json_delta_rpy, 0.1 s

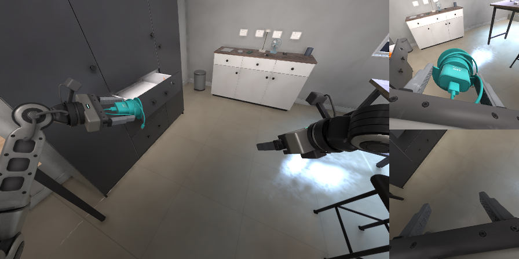R 423 -207 322, 56 26 -79, 42 -91 0, 94. L 495 287 361, 74 -58 -35, -67 -66 -34, 78. Base. Head 6 42. Camera 122 8 624, 74 7 -67, 10 -100 0

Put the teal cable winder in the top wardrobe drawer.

{"left": {"grip": 0.62}, "base": {"forward": 13.0, "left": 0.1, "turn_left": 0.3}}
